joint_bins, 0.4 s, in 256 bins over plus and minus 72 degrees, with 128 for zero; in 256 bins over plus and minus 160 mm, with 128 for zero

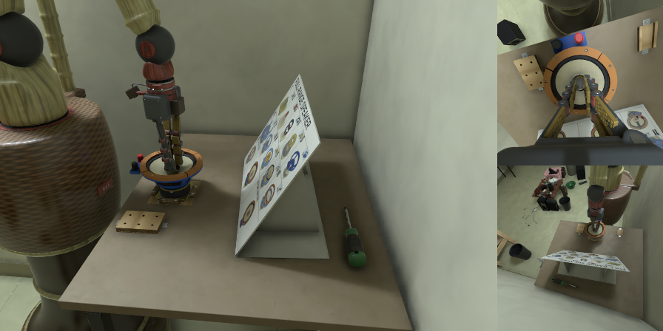R joints -4 0 39 120 1 21 4, 396 32 99, 1 0 -100, 0 100 0, 16. Torso joints 244. Camera 828 -681 539, -26 83 -49, 95 30 -1

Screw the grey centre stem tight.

128 129 127 129 126 128 222 16 128
